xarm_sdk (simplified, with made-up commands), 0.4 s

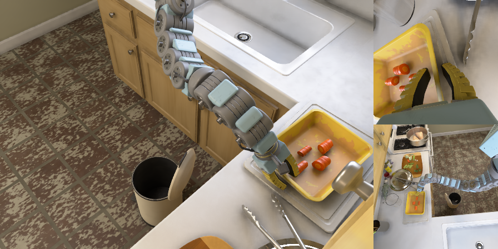R 800 -117 948, 51 27 -82, -5 -94 -34, 30. Camera 946 -640 1778, -46 43 -78, 69 73 -1
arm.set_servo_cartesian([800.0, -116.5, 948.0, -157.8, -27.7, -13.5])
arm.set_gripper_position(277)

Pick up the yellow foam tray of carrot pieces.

arm.set_servo_cartesian([799.9, -116.5, 947.7, -157.7, -27.6, -13.5])
arm.set_gripper_position(1)
